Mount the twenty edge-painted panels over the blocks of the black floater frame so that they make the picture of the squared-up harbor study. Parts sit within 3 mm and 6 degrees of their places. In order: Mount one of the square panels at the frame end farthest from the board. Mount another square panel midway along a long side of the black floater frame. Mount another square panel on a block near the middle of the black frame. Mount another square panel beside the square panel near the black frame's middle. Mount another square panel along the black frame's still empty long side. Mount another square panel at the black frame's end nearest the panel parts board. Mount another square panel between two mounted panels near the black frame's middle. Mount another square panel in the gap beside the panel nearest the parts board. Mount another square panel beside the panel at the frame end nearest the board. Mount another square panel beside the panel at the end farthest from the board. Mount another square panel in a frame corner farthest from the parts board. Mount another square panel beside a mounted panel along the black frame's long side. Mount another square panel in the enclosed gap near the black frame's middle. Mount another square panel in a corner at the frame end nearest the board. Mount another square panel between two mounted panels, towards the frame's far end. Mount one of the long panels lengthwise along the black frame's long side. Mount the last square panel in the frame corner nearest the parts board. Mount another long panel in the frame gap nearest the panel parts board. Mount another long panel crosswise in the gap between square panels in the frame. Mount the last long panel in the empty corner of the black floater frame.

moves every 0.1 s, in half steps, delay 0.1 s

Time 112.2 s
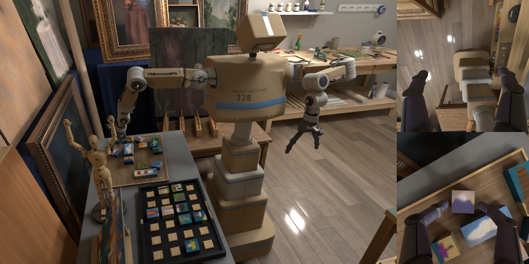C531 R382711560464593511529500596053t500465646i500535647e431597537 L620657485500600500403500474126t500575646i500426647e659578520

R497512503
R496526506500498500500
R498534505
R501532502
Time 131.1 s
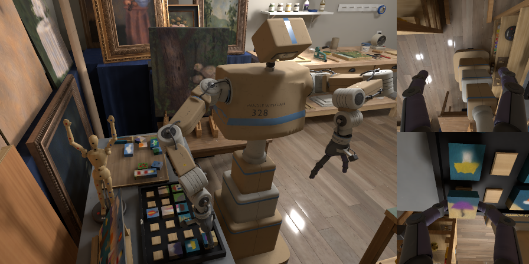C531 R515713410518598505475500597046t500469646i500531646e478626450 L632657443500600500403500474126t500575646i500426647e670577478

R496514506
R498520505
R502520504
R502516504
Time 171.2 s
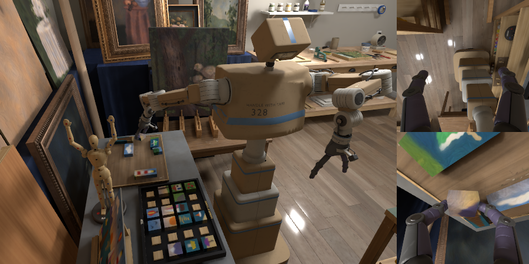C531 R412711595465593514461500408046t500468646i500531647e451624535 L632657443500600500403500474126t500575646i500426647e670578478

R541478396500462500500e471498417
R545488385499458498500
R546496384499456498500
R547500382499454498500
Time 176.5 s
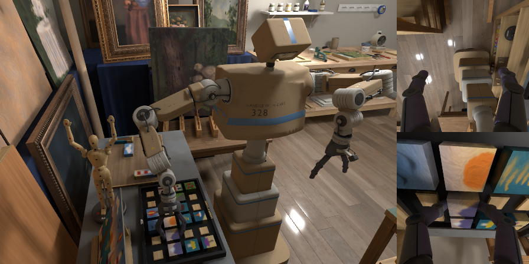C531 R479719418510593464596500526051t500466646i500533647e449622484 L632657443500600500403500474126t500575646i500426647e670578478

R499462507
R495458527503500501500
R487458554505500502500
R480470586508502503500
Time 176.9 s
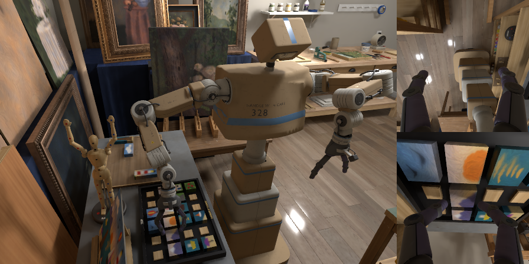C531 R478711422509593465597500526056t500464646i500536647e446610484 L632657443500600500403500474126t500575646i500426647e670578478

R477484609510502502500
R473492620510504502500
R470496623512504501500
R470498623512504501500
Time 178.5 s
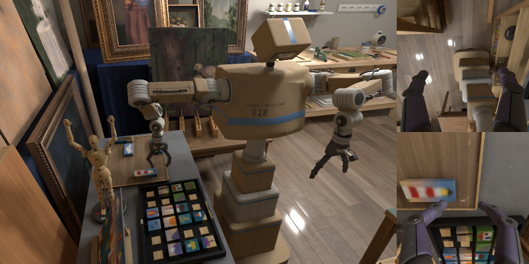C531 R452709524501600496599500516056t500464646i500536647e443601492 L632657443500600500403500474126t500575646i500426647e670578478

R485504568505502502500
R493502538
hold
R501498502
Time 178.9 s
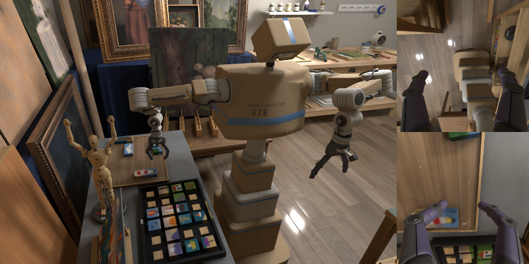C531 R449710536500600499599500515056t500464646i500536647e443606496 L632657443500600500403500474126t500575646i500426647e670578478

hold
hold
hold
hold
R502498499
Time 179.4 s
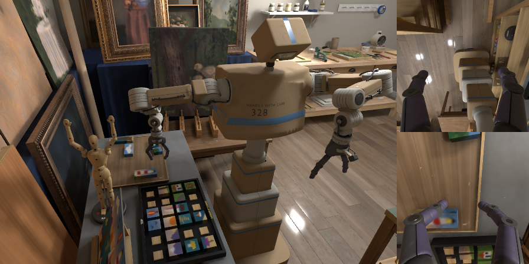C531 R449710536500600499599500515056t500464646i500536647e443606496 L632657443500600500403500474126t500575646i500426647e670578478

hold
R501498502
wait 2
B497500500
B488500500
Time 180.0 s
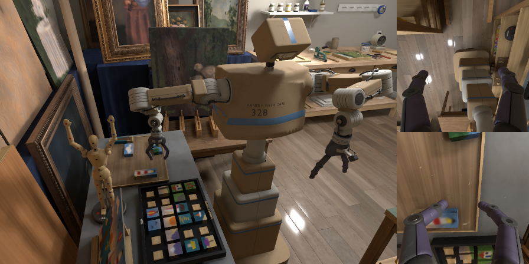C531 R449710536500600499599500515056t500464646i500536647e443606496 L632657443500600500403500474126t500575646i500426647e670578479

R502498504500500500500 B475500500
B462500500
B450500500
B442500500
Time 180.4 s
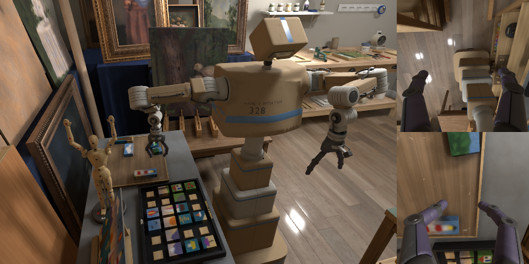C531 R446710547500600500599500515056t500464646i500536647e439606511 L628657455500600500403500474126t500575646i500426647e666577493

B438500500
B437500499
B439500499
B443500500
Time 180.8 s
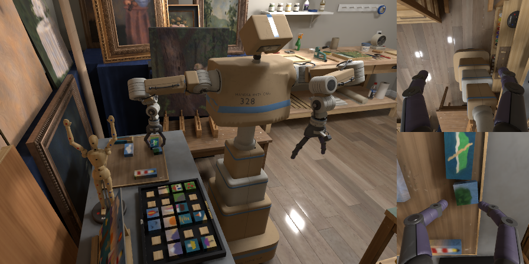C531 R439710573500600499599500515056t500464646i500536647e432606536 L621657481500600500403500474126t500575646i500426647e659578518

L503498501 B450500500
B460500500
B473500500
B488500500
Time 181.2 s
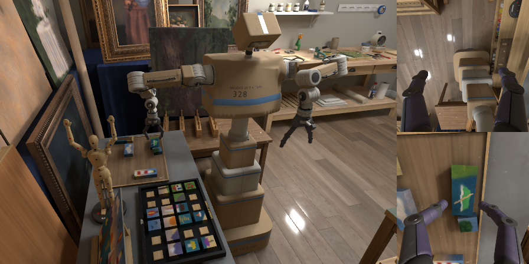C531 R434710592500600499599500515056t500464646i500536647e427606552 L616657500500600500403500474126t500575646i500426647e655578535

hold
hold
hold
hold
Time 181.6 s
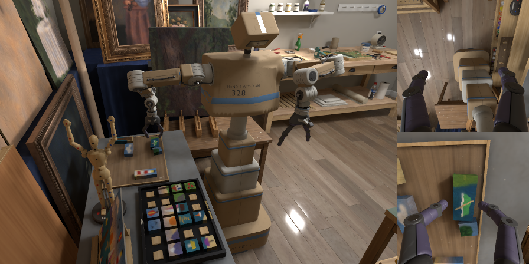C531 R434710593500600500599500515056t500464646i500536647e427606553 L616657500500600500403500474126t500575646i500426647e654578536

hold
hold
hold
R506510493
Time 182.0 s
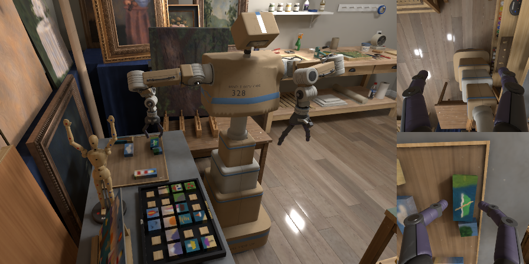C531 R434710594500600500599500515056t500464646i500536647e427606553 L616657501500600500403500474126t500575646i500426647e655578536

R507524486
R507528490
R504526498
R502524504
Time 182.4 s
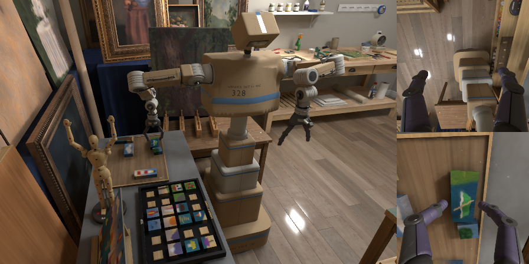C531 R435715591500600499599500515056t500464646i500536647e427608554 L616657501500600500403500474126t500575646i500426647e655578536

R501520502
R503514501
R503510501
hold
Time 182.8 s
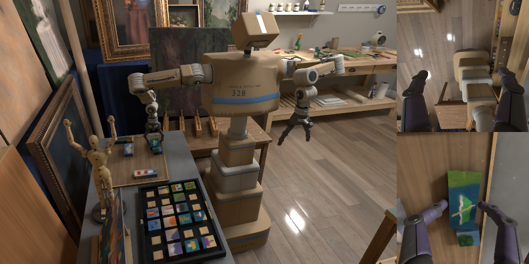C531 R435720591500600499599500515056t500464646i500536647e427610555 L616657501500600500403500474126t500575646i500426647e655578536

hold
hold
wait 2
R500496504
hold
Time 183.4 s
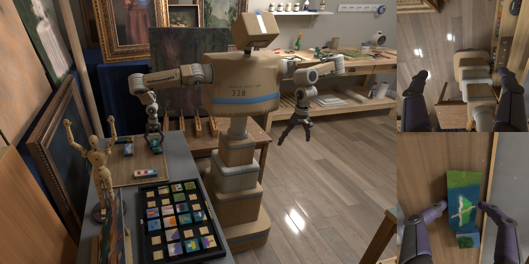C531 R435720591500600500599500515056t500464646i500536647e427611555 L616657501500600500403500474126t500575646i500426647e655578536

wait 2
Rt500505500i500495500
hold
Rt500505500i500495500
Rt500505500i500494500
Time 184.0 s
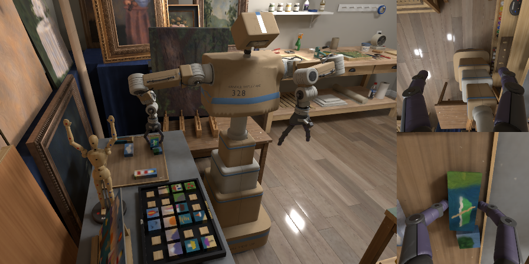C531 R435720591500600500599500515048t500468646i500533647e427611555 L616657501500600500403500474126t500575646i500426647e655578536

Rt500503499i500496499
Rt500506499i500491498
Rt500509497i500486496
Rt500509498
R502492504t500510498i500486497
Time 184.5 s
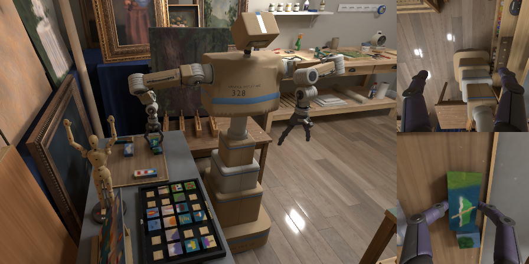C531 R435720591500600500599500515046t500469646i500531646e427611555 L616657501500600500403500474126t500575646i500426647e655578536

R502482504
R501472502
R503464501500500500500
R508458490
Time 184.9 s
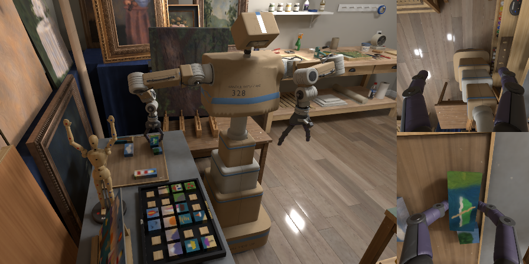C531 R435715591500600500599500515046t500469646i500531646e427607554 L616657501500600500403500474126t500575646i500426647e655578536

R519456469
R532464444
R544476418500498500500
R552488402
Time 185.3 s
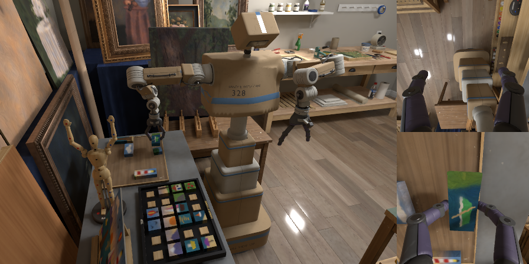C531 R441708580499600500599501515046t500469646i500531646e429597547 L616657501500600500403500474126t500575646i500426647e655578536

R556494396499496498500
R558496395
R559498394
R559498394502498499500
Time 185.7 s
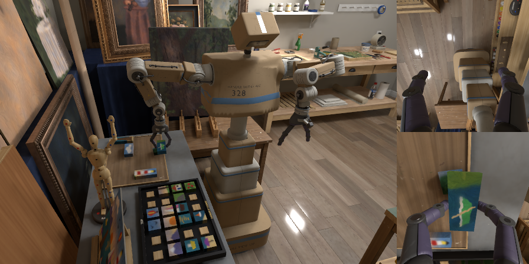C531 R453708557500600500599500517046t500469646i500531646e431587542 L616657501500600500403500474126t500575646i500426647e655578536

R559496392502496499500
R557496393500494500500
R556498396
R557498393500496500500
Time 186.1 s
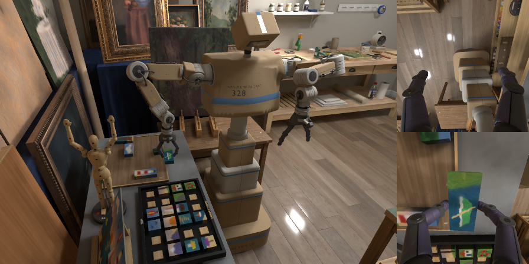C531 R466708534500600500598500520046t500469646i500531646e431593540 L616657501500600500403500474126t500575646i500426647e655578536

R553496390
R547496400
R544496418e542622466
R546498427499496503500e545560435
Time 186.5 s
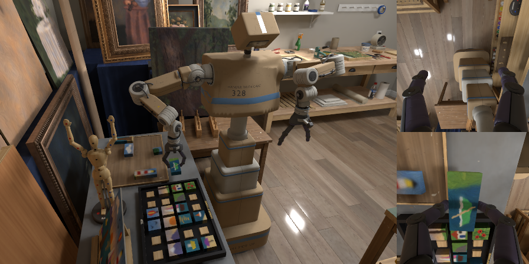C531 R476708513501600500598499520046t500469646i500531646e434622540 L616657501500600500403500474126t500575646i500426647e655578536

R544498423499496503500e545516420
R545496411e553504414
R552498402500498500500e563504412
R556504396498496501500e572500412
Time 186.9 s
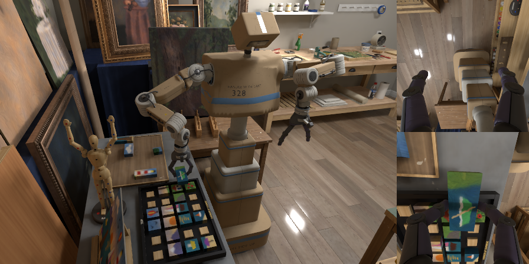C531 R486709494500600501597499522046t500469646i500531646e445625523 L616657501500600500403500474126t500575646i500426647e655577536

R557508393498496501500e580492415
R555510394e585488422
R549510405498498501500e584482433
R541506426e574482449
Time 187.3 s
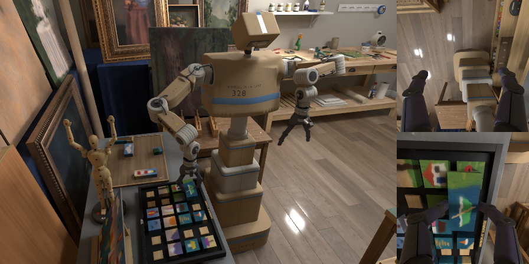C531 R497712472500600502597500524046t500469646i500531646e463623506 L616657501500600500403500474126t500575646i500426647e655578536

R529500447496498500500e555488466
R513498476
hold
hold
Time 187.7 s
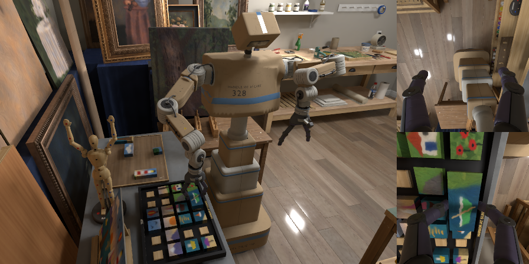C531 R501712465500600500597500525046t500469646i500531646e469621502 L616657501500600500403500474126t500575646i500426647e655577536

hold
R501508508
R500518511
R500522509
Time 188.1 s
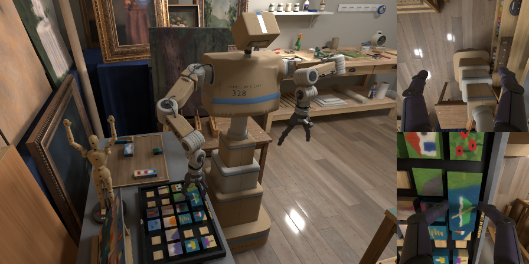C531 R501714466500600500597500525046t500469646i500531646e469622503 L616657501500600500403500474126t500575646i500426647e655577536

R501522506
R502514504
R502506504
R501500502
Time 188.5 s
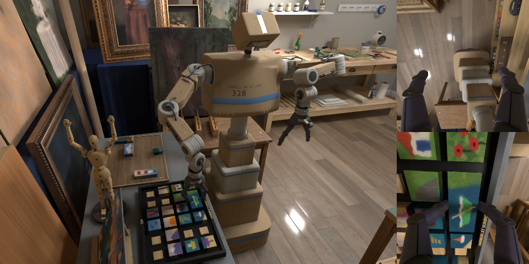C531 R501718466500600500597500525046t500469646i500531646e470624503 L616657501500600500403500474126t500575646i500426647e655577536

hold
R502496504
hold
Rt500507498i500489498
Rt500502500i500496500
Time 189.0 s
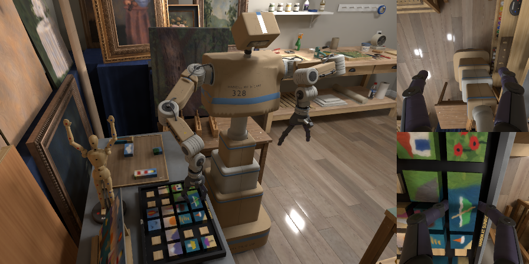C531 R501719466500600500597500525046t500469646i500531647e470624503 L616657501500600500403500474126t500575646i500426647e655577536

Rt500499500i500501500
Rt500497500i500503500
hold
hold
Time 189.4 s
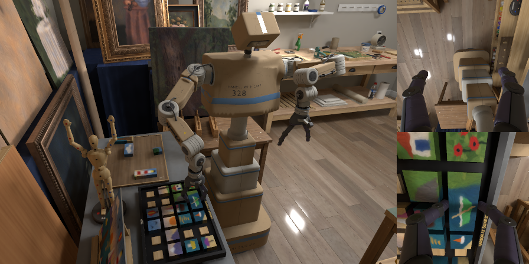C531 R501719466500600500597500525051t500466646i500534647e470624503 L616657501500600500403500474126t500575646i500426647e655577536

hold
R501490502t500499500
R501480502
R502474504t500499500
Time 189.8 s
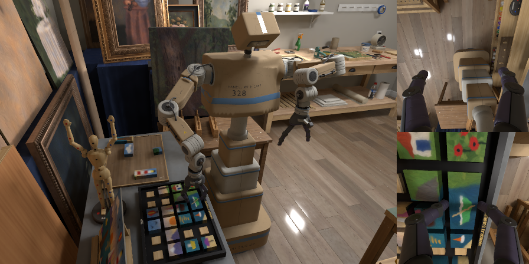C531 R501717466500600500597500525052t500466646i500534647e470623503 L616657501500600500403500474126t500575646i500426647e655577536

R499470507
R489464525501508502500
R476462548503520501500e458478515
R461472575504530500500
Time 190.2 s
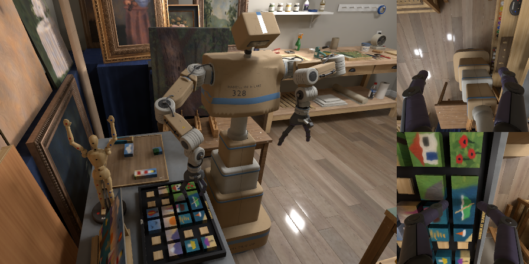C531 R498710471499600500598501519053t500465646i500534647e464620505 L616657501500600500403500474126t500575646i500426647e655577536

R449482596506540499500
R441492608506544499500
R439496613508546499500
R438498616508546499500
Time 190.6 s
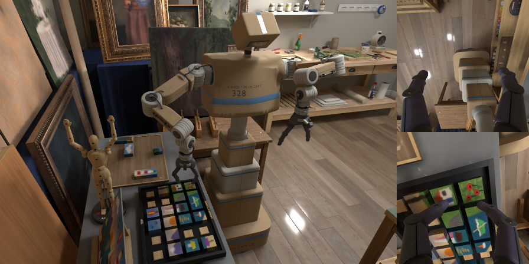C531 R486709492500600504599500489053t500465646i500534647e447618517 L616657501500600500403500474126t500575646i500426647e655578536

R439496613508546499500
R438496614507546497500
R438498614507548497500
R439498611507546497500
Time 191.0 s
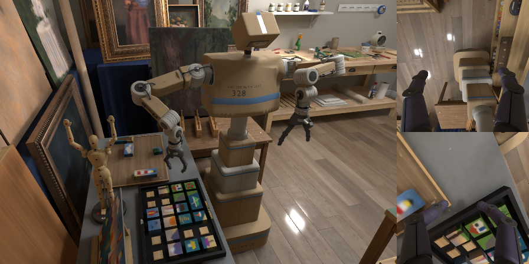C531 R473709516504600508590500456053t500465646i500534647e433610536 L616657501500600500403500474126t500575646i500426647e655578536

R439496611505546498500
R439496613505546496500
R439498613504546494500e485432584
R439500611504544494500
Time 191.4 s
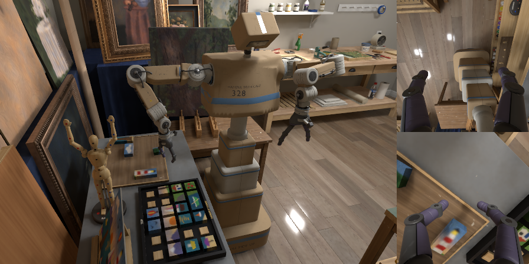C531 R460709539509599510570501428053t500465646i500534647e427595554 L616657501500600500403500474126t500575646i500426647e655578536

R438502610504544494500
R440506609502544495500
R443510601502542495500e502478539
R451508586501534497500
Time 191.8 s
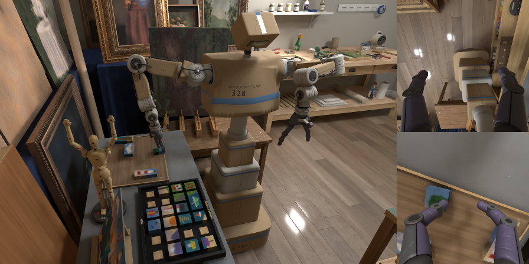C531 R447710562516598508543500410053t500465646i500534647e428586565 L616657501500600500403500474126t500575646i500426647e655578536

R467506563501524497500
R483502536
R497498512500504500500
hold
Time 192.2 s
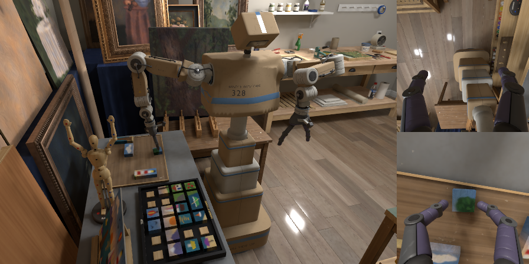C531 R442711570518598506533500406053t500465646i500534647e428586567 L616657501500600500403500474126t500575646i500426647e655578536

hold
R501498502
hold
R500508500t500498500i500502500
R501524497500502500500
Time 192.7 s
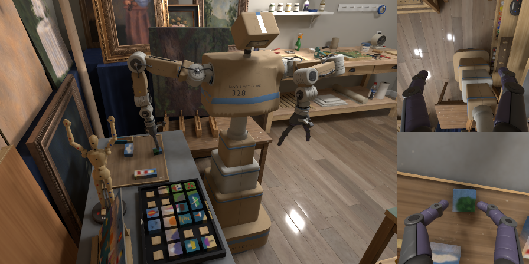C531 R442712570518598506533500406054t500465646i500535647e427586567 L616657501500600500403500474126t500575646i500426647e655578536

R501534497e494538463
R502532499e496536458
R501524502e499530463
R501516502e500522471
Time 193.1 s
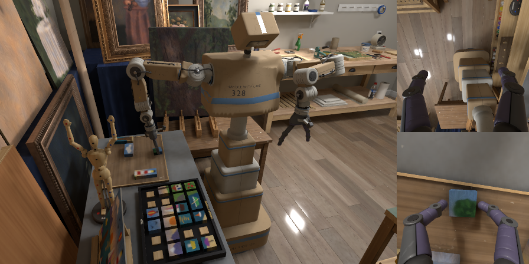C531 R442719569518598506532500405056t500463646i500536647e427594559 L616657501500600500403500474126t500575646i500426647e655578536

R502506504
hold
hold
hold
Rt500505500i500495500
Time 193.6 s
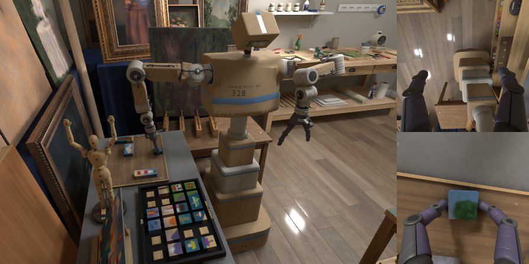C531 R442720569518598506532500405056t500463646i500536647e427595558 L616657501500600500403500474126t500575646i500426647e655578536

hold
Rt500505500i500495500
Rt500505500i500495500
Rt500502499i500496499
Rt500505499i500491498
Rt500508498i500486497
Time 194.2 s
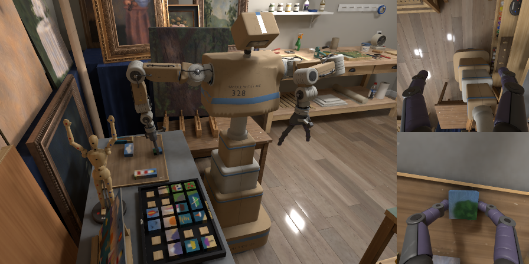C531 R442720569518598506532500405048t500468646i500532647e427595558 L616657501500600500403500474126t500575646i500426647e655578536

Rt500509498
R501494502t500510498i500486497
R501484502
R503472503e501472508
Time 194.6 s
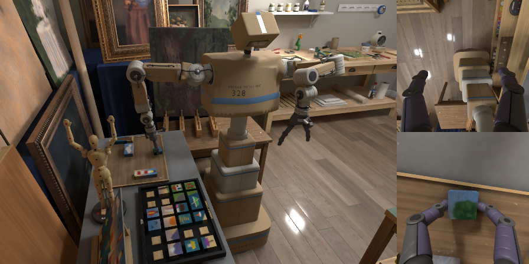C531 R442720569518598506532500405046t500468646i500531646e427594558 L616657501500600500403500474126t500575646i500426647e655578536

R502462504e503462507
R501456493500492500500
R503456477500476500500
R504464456500458500500
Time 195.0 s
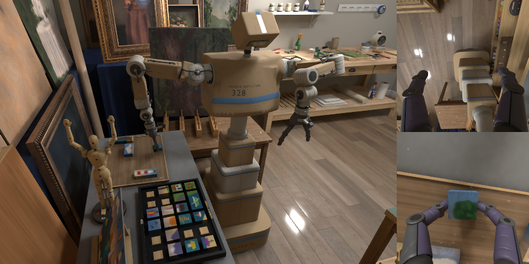C531 R442712568517598507536500407046t500469646i500531646e428585561 L616657501500600500403500474126t500575646i500426647e655578536

R507478438500440500500
R506488427500430500500
R506494422500426500500
R506498421500424500500
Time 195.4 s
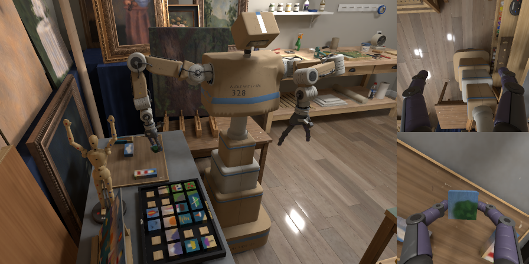C531 R443708554513598514573500432046t500469646i500531646e428585557 L616657501500600500403500474126t500575646i500426647e655578536

R506498422500424500500
R507498424500426500500
R508496422500424500500
R508496422501424502500
